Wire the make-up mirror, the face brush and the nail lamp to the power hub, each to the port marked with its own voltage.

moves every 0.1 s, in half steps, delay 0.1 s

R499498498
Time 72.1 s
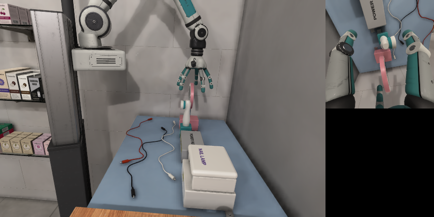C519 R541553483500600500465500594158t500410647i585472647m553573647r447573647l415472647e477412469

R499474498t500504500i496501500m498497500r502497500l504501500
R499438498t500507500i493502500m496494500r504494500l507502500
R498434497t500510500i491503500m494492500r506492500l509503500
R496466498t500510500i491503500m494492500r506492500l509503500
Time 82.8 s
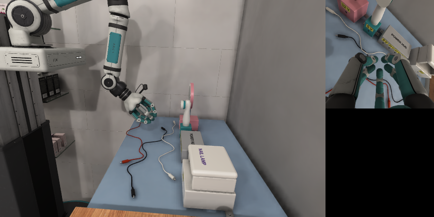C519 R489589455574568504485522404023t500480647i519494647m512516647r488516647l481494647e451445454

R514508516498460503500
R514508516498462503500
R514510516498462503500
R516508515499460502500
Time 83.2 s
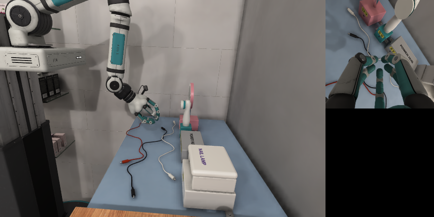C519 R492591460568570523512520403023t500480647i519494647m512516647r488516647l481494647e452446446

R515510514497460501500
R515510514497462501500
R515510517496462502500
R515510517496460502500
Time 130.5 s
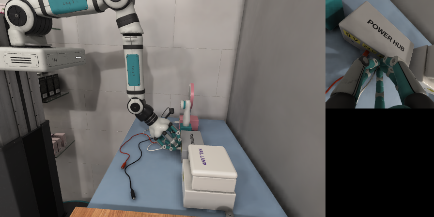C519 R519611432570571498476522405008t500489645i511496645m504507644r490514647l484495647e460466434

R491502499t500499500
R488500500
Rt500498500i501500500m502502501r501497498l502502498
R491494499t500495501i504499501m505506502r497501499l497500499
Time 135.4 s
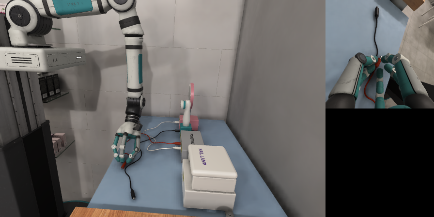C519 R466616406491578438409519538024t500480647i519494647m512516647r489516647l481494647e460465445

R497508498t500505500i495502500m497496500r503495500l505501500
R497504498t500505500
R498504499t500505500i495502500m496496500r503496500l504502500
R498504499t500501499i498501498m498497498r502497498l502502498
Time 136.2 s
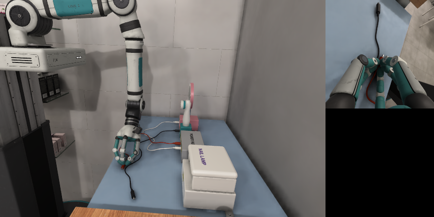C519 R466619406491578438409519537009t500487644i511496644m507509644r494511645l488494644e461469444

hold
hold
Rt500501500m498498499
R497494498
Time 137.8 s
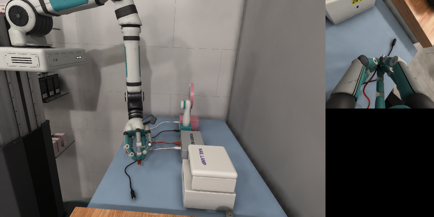C519 R482607399517577439402519496009t500487646i511496645m507509645r494511646l488494646e458458438

R521496475500462500500
R521496475501462498500
R521498475499462497500
R520500477498462499500
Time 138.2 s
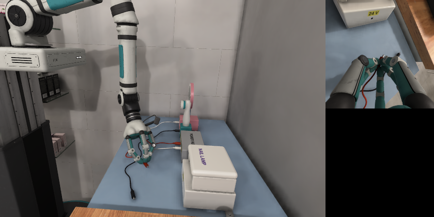C519 R488607394534577446407520469009t500487646i511496645m507509645r494511646l488494646e457457430

R520500477500462500500
R521500475501462498500
R521502475501462498500
R520502477500462500500
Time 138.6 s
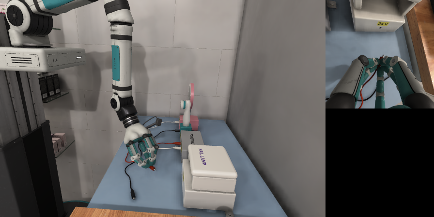C519 R493607389548577457419520445009t500487646i511496645m507509645r494511646l488494646e456457419

R521502475500462500500
R522504476501462498500
R522506476501462498500
R524506477501462498500
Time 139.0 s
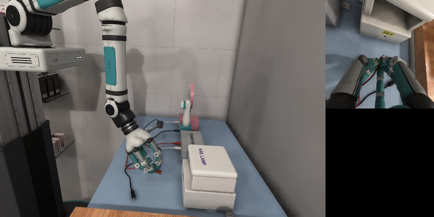C519 R498608385558577472437520425009t500487646i511496645m507509645r494511646l488494646e453458407

R524506477501462498500
R529506478499464497500
R530508479500468500500
R530508483500474500500
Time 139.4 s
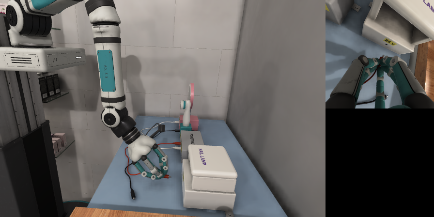C519 R504610380564576488460520411009t500487646i511496645m507509645r494511646l488494646e449462397

R528508487500480500500
R523506494500486500500
R517504496
R510500499
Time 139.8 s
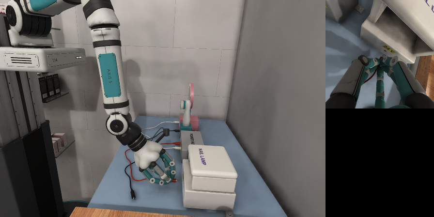C519 R510612378565576496472520406009t500487646i511496645m507509645r493511646l488494646e448465393

hold
hold
R497498501
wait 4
R499498502
hold
hold
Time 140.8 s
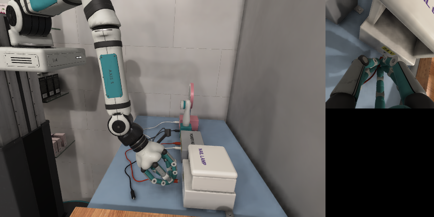C519 R511612378565576497472520406009t500487646i511496645m507509645r493511646l488494646e448466393

hold
R499496502501492498500
R501496503501488498500
R502496501500492500500
R503498502
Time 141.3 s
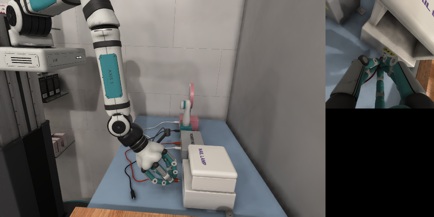C519 R512612378565576500476520405009t500487646i511496645m507509645r493511646l488494646e448466392

R506498502500498500500
R506498502
R507498500
R509496501
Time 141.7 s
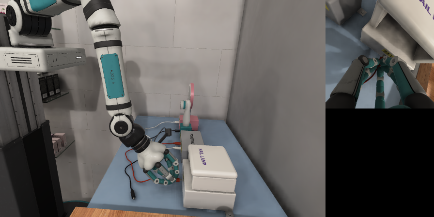C519 R513612378565576501478520405009t500487646i511496645m507509645r493511646l488494646e448466393

R510496499
R510494499t500503499i497501498m498497498r503495497l504504497
R510496499t500503498i496502497m497496497r504493496l507504496
Ri496501498
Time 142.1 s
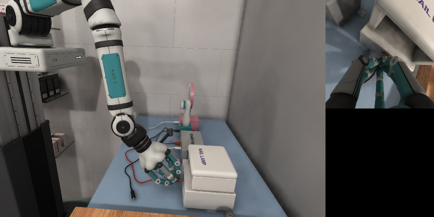C519 R514612378564576501478520405009t500487645i511496645m506509645r492512646l486494646e448466393

Rt500499500i499500500m500499500r503496498l504503498
Rt500500501
hold
Rt500501499i499501499m499498499
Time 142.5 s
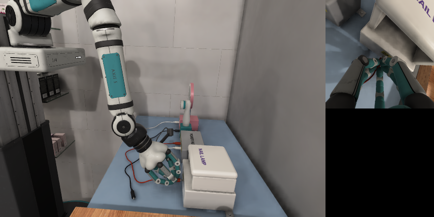C519 R514612378564577501477520405010t500487645i511496645m506509645r491512646l485494646e448467393

Rt500503498i496502498m498496498r505493496l508503496
R503496499
R496498500t500501500i499500500m500499499r504495498l505502498
R492500497t500499500
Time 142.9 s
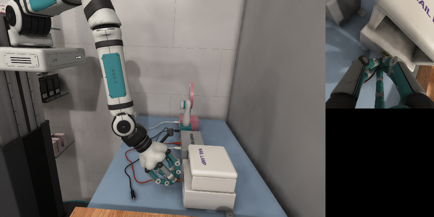C519 R514612378564577501478520405008t500488645i510497644m505509645r492512646l486494646e448466393

R492500497r502496498l503503498
R494498498t500501500i499501499m499498499
Rl503503498
R503498499r502496498
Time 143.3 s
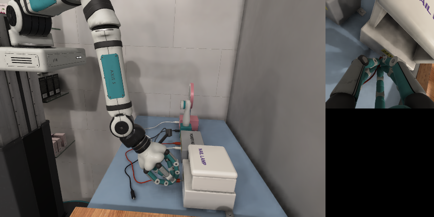C519 R513612378565576501478520405009t500487645i511496645m507509645r493511646l487494646e448466392

R507498500
R509496501
R510496499r502495498
R509496501
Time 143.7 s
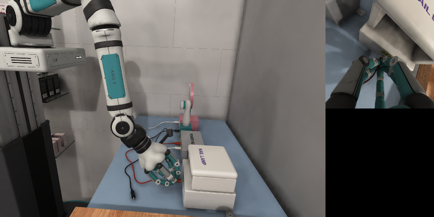C519 R514612378565576501478520405009t500488646i511496645m507509645r493512646l487494646e448467393

hold
Rl504503498
hold
hold
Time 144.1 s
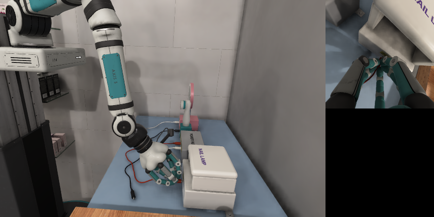C519 R515612378565576501477520405009t500488646i511496645m506509645r492512647l486494646e448467393

R507496500499500497500
R512496500499500494500
R514494500499500490500
R517494499500500488500
R520494499500500488500
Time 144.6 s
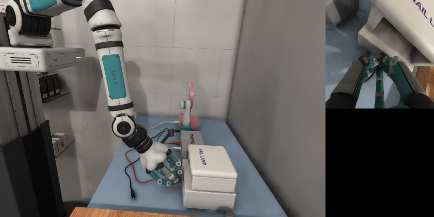C519 R515612378567575501478520405009t500488646i511496645m506509645r491512647l486494647e448467393

R522492500500500486500
R520492499t500503498i496501498m498496498r506493495l507504496
Ri495502498r507491495l509503495
Rm498496498l510503495
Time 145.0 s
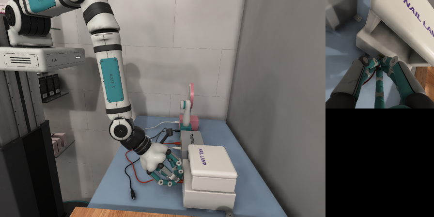C519 R517611378571570501479522405010t500488645i511496645m505509644r489513647l484495647e448469392

Rt500500501i499500500m501499500r506494497l507502497
Rt500500501m501499500
R512496500
R499500502t500501499
R492502502
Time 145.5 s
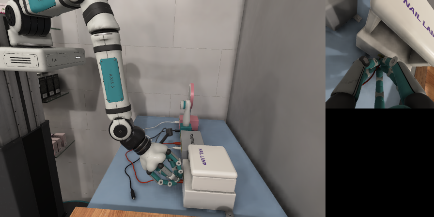C519 R516611378571570501479522405010t500488646i511496645m505509645r490513648l484495647e448469392

R490502501
R490498501t500500499i500500499m501499500r503495497l503502498
R492496502t500496500i503499500m503503501r499499498l499501499
R492492502t500493501i507498501m505506501r496503499l495500500
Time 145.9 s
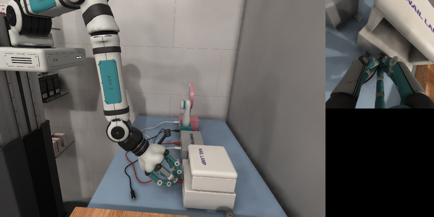C519 R515612378572569501479522405009t500487645i511496645m506509645r493512647l487494646e448470391

R492486502t500493501i507498501m505507501r495505500l494499501
R490480501m504505501
R486474500
R472468503500506500500
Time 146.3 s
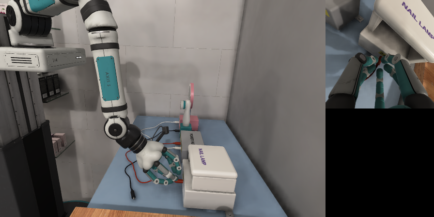C519 R513609378572569501479522405023t500480646i518494646m511515646r488516646l482494646e447467391

R451462506500518500500l499500500
R444466509501528503500
R450476511501532503500
R459486509501536503500
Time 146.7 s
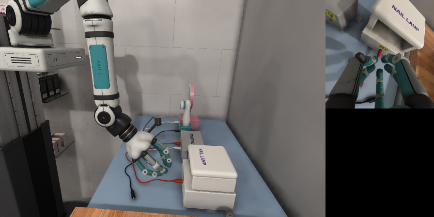C519 R504602379571570490466522409024t500480646i519494646m512516646r488517646l481494646e445458393

R461492508500536504500
R464498508500536504500
R467498507501536503500
R470500507502538504500
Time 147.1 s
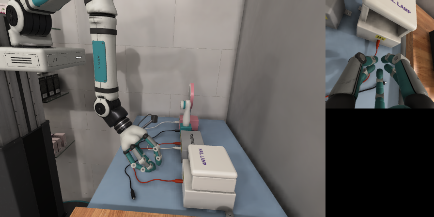C519 R496601380564572473442521421024t500480646i519494646m512516646r488517646l481494646e448454400

R470502507502538504500
R470504507501538503500
R470504507501536503500
R472506506502536504500
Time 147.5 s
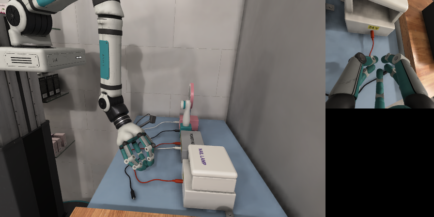C519 R489602381553574458423521440024t500480646i519494646m512516646r488517646l481494646e451454408

R473508504502538504500
R475508503503538502500
R475510503503536502500
R476512501503536502500
